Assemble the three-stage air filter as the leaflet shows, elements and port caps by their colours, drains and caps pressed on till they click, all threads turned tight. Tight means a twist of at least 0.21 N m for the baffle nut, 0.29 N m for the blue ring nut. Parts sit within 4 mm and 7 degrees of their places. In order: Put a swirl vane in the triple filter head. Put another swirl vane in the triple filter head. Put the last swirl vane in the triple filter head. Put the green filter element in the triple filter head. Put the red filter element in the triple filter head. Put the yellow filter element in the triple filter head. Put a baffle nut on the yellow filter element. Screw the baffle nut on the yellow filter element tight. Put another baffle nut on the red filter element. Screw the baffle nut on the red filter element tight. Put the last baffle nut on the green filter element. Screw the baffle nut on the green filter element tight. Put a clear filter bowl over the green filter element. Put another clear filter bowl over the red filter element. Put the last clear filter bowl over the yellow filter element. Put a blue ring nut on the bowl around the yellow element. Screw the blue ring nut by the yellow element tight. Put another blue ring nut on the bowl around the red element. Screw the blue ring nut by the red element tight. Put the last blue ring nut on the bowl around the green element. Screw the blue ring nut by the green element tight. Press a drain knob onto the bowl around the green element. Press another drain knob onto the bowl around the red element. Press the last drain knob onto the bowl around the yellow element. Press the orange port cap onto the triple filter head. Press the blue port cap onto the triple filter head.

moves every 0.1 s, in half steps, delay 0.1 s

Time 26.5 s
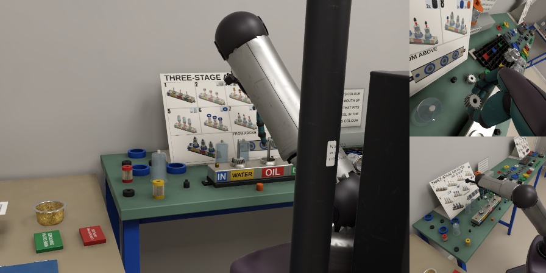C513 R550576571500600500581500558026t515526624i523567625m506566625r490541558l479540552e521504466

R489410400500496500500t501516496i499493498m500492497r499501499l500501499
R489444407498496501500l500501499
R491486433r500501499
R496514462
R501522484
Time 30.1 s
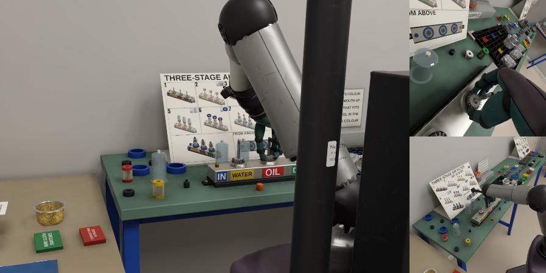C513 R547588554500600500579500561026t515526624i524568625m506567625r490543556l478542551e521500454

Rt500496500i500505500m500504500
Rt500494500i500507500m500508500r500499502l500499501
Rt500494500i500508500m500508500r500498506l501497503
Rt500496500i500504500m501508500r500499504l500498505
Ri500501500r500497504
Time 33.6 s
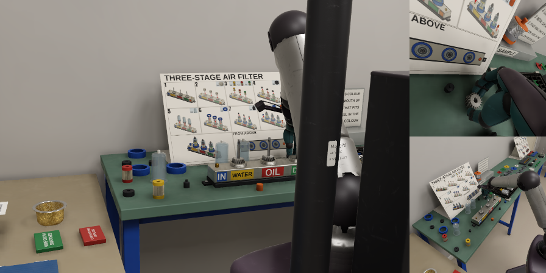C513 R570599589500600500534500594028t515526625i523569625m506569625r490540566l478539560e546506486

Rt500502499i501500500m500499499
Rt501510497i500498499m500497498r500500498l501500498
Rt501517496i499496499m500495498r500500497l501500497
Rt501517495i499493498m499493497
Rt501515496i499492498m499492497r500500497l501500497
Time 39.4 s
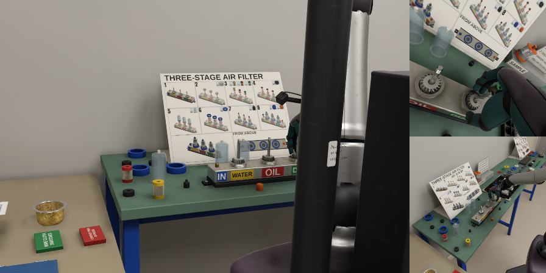C513 R569586561500600500485500599042t515519624i524575625m507576625r490540563l479539559e562491459

R534472554500470500500t500501500m500498500r500500503l500500501
R555488584500460500500t500505500i500498500r499500500e540536591
R565502604500456500500t500498500i500501500m500501500r500500501
R568516607500456500500t500504500i500499500m500499500r500500499
R562524596501458502500t500498500r500500501
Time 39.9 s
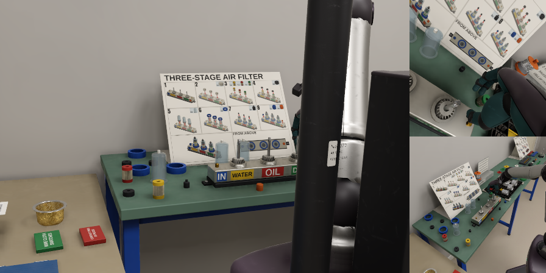C513 R579584577501600499461501592038t515521624i524574625m507575625r490540566l479539560e570498475

R547526570501466502500i500499500
R531524544501476502500
R516516521503486500500
hold
hold
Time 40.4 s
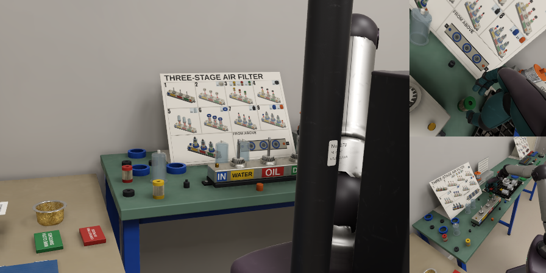C513 R585588587500600500446500584038t515520624i524574625m507574625r490540567l479539560e577507487

R499500498
R499500498500500500500
hold
R499500498i500501500
R498510497t500505500i500498500m500498500r500500499l500500499
R498522497t500502500l501500500
R498536497t500504500
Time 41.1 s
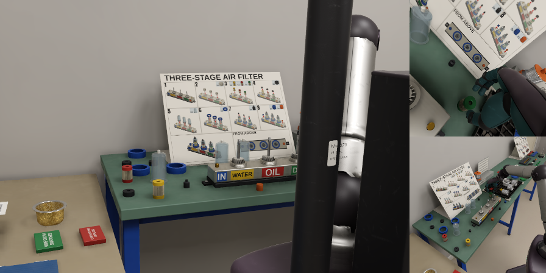C513 R585590587500600500446500584034t515523624i524572625m507572625r490540566l479539559e578508487

R499544498t499500500i500498500m500498500
R500542497t500504499
R500534497t500503500i500497500m500496500
R500520497500502500500i500496500m500496500
R500510497500504500500t500502501m500496501
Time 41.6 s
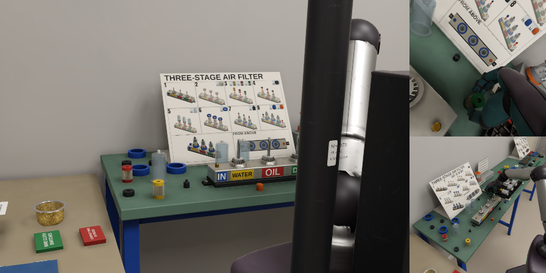C513 R585598587500600500446500584027t515526624i524569625m507568625r490540566l479539559e579510489

R499502498500506500500t500503500i500496500m500496500
R499500498500506500500t500503500i500496500m500496500
Rt499500500m500500499
Ri500496500
R500498497t500505499i499500500m500498499
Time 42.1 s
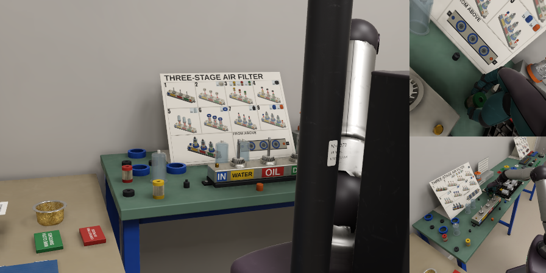C513 R585598587500600500449500586024t515526625i524564625m507566625r490540566l479539559e578509489

Rt501512497i499497499m500494499r500501498l500500498
Rt502517495i499495498m499492498r500500497l500500497
Rt502515496
R500496497i499493498m499492497r500500497l501500497
R499482498m500491497r500500497
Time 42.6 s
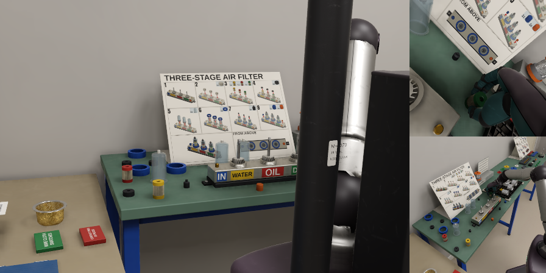C513 R585598587500600500449500586021t515529624i524564625m506565625r490540563l479539556e578509489

R499464496t501514496l501501498
R493434488t501515496r500500497l500500498
R486408475l500500498
R474386457t501516495i499493498r500501497l500500498
R461378437500498500500l500501498
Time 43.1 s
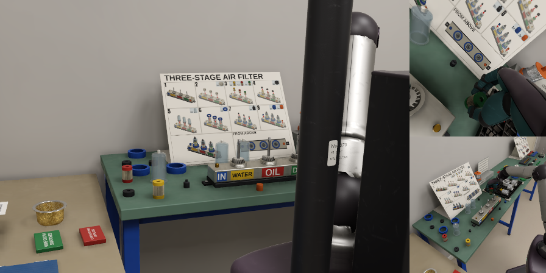C513 R583585584500600500449500586020t516529624i523564625m506565625r490540559l479539553e575504483

R450380420500496500500
R443388407500496500500r499501499l500501499
R441410401500496500500
R444436404500494500500
R459474428m500491496r500501499l500501499
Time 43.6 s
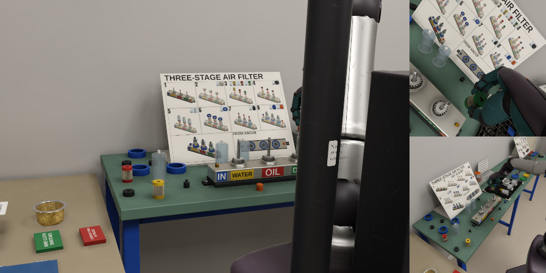C513 R573565567500600501447499585020t516529624i524564625m506565625r490541557l478541552e568493463

R473504455
R487514477
hold
R499504496498500501500
hold
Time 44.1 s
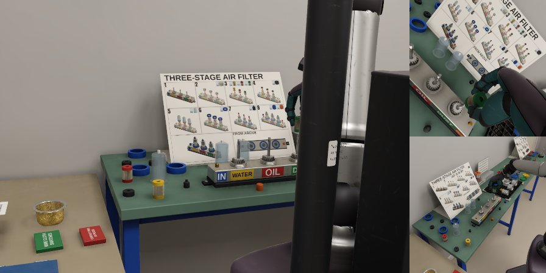C513 R569566562500600500445500584020t516529624i524564625m507565625r490542556l478542551e566491458

hold
hold
R500506497
R499516498
R499522498t500515496r500501499
R499526498
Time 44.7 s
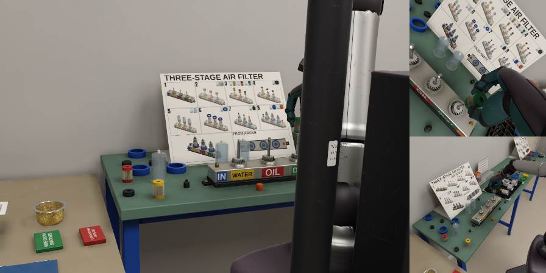C513 R569568562500600500445500584020t516529624i524564625m507565625r490542556l478542551e567491459

R500534497
R500544497
R502552496
R500554497
R502548496
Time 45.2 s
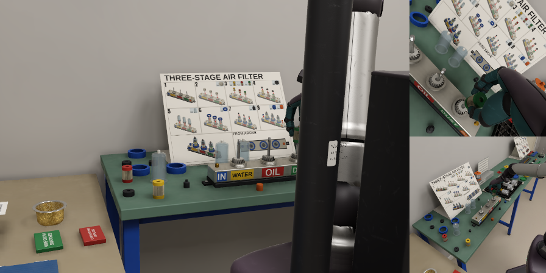C513 R569576562500600500445500584020t515529624i523564625m507565625r490543556l478542551e568492461

R500536497
R500522497
R500510497502500499500
hold
hold
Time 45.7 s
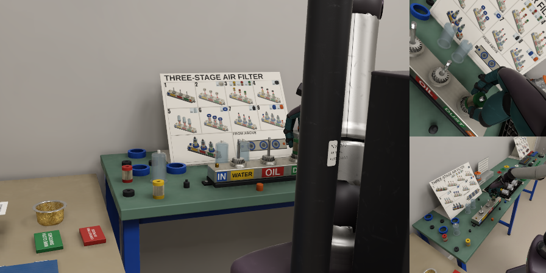C513 R569582561500600500445500584020t515529624i523564625m507565625r490543556l478542551e568493463

hold
R502498499500496500500t500512497i499495499m499493498
R502498499500494500500t500504499i500498499m500498499
Rt500499500i500501500m500501500
Rt500497500i500503500m501503500
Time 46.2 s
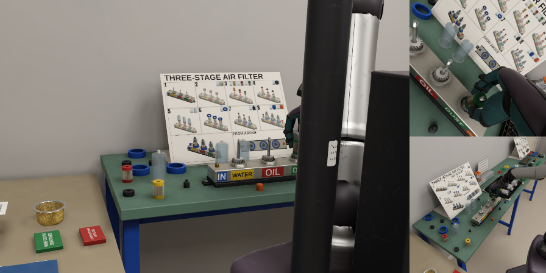C513 R569582561500600500444500583022t515528624i524565625m506566625r490543556l478542551e568493463

Rt500495500i500505500m500505500
Rt500493500i500507500m500507500r500498504l500499504
Rt500495500m500504500r500499503l500499503
Rt500498500m500502500r500498507l501498506
R500496497r500499504l500499503
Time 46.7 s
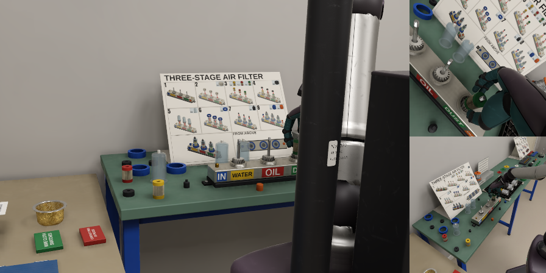C513 R569582561500600500443500582036t515521624i524572625m507572625r490541559l478540554e569493463

R500482497
R499460498r500500502l500500502
R492426496r500500502
R478402494r500500502
R436406489r500500502l501500502
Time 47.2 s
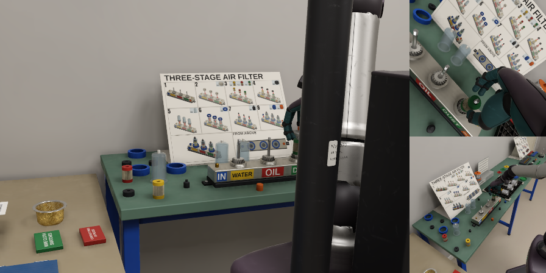C513 R568573561500600500443500582036t515521624i524572625m507572625r490540564l478539558e567492460

R393426482r500500502
R358458476
R340486472t500499500m500501500
R334506472500502500500
R332518473
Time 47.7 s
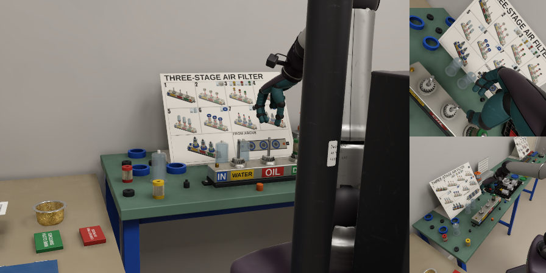C513 R542564558500600500444500583037t515521624i524572625m507573625r490540566l479539559e561489452

R332522473
R332526473i500501500
R332526473
R331526471
R331524471501502502500
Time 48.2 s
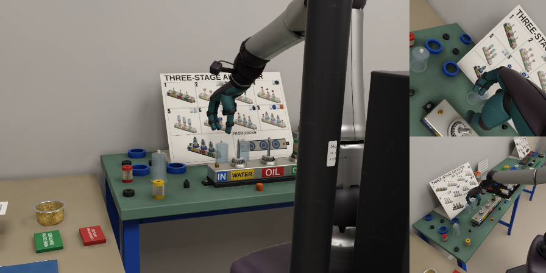C513 R508570553501600500444501583038t515521624i524573625m507573625r490540566l479539559e555490454

R334524472
R334526472
R334526472
R334530472
R337534472t500499500
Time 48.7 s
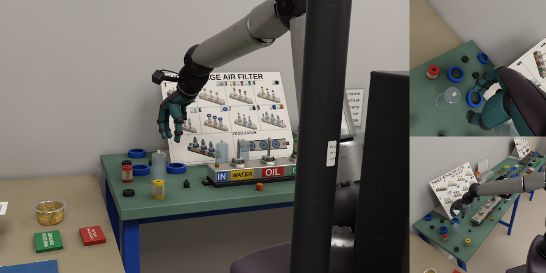C513 R474575548500600500445500583038t515521624i524573625m507573625r490540566l479539559e542494460

R355548476501502502500
R377560479
R421562486
R458556492
R488538497
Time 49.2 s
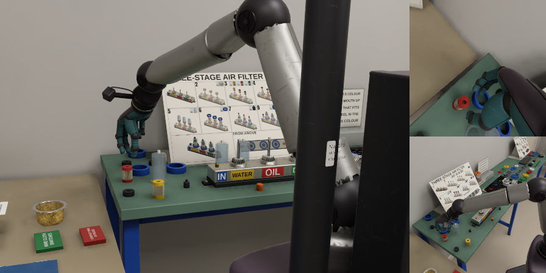C513 R452586545500600500446500584038t515520624i524573625m507573625r490540566l479539559e527500465

hold
R502508499500500500500
hold
hold
hold
hold
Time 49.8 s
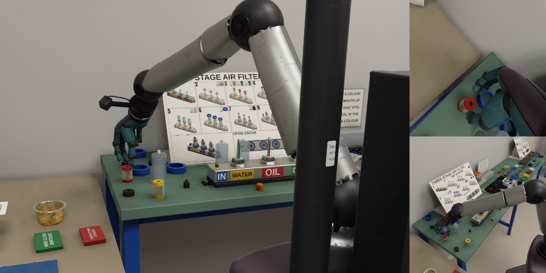C513 R451589545500600500446500584038t515520624i524573625m507573625r490540566l479539559e526501465

hold
R504496499
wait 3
R504510499t500501500i500501500
R504524499t501505499i500498500m499498499r500500499l500500499
R504540499t500503500m500498500r500500501l500499500
R502546499t500505500i500498500m500498500r500500499
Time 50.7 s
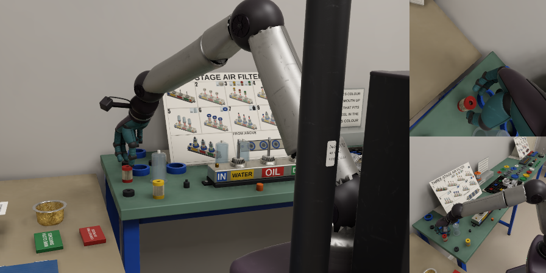C513 R451591545500600500446500584035t515522624i524573625m506572625r490540566l479539559e525502466

R502542499t500500501i500498501r500500501l500500501
R502534499t500504500i500498500m500499500r500500499l500501500
R503520500500502500500i500496500m500496500r500500501
R502510499500504500500t500505500i500494500
R502504499500506500500t500504500m500496500
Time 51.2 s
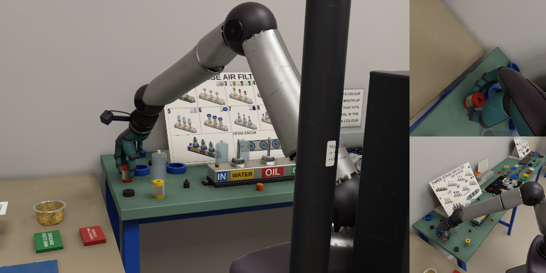C513 R451598545500600500446500584027t515526624i524569625m507569625r490540566l478540559e523504467

R502500499501506502500t500504500i500495500m500496500l500499500
Rt500499500i500500499m500496501
Rm500496501
R503498498500502500500t501507498i499496499m500499499r500500499
Rt501514497i499492499m500497498r500500497l501501498
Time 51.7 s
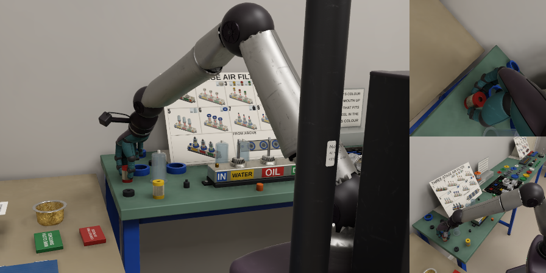C513 R451598545500600500449500586024t515526625i524566625m507565626r490540566l478539559e522504466

Rt501512497i499494499m500499498l501501497
Rt501511497i499493498m500496498r500500497
R503496500t501512497r500500497l501500498
R503480500i499492498m499495498r500500497l501500498
R503456500r500500497l500500498
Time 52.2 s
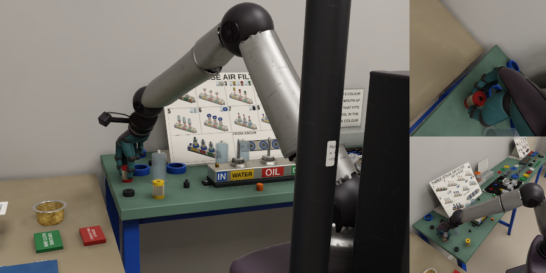C513 R451598545500600500449500586021t515529624i524565625m507565625r490540562l479540556e522504466

R504418499r500500497l500500498
R512388499t501513496l500500498
R545376503500502500500i499492498m500495498r500501497l500501498
R587382508l500501498
R629406514500504500500
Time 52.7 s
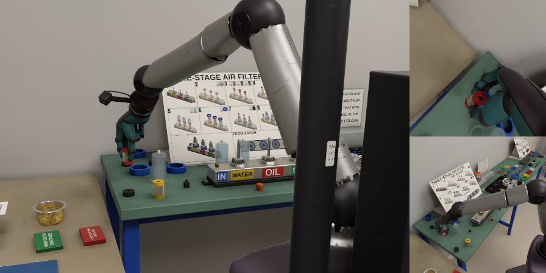C513 R455581545500600500450500586020t515530624i524565625m506565625r490541558l479540553e531498461

R655430517498506501500t501513496r499501498l500501499
R669454516t502514496i498491497m500494498l500501499
R675468517499506498500r499501499
R677478517
R677480517500506500500
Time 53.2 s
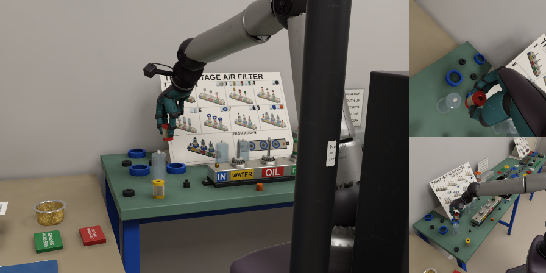C513 R485569548500600500452500588020t515530624i524565625m506565625r490542556l478542551e548491453

R679482519500506500500t501515496r500501499
R679482519500506500500
R677482517500506500500i499490498
R676482518500506500500t502516495r500501500
R669486516
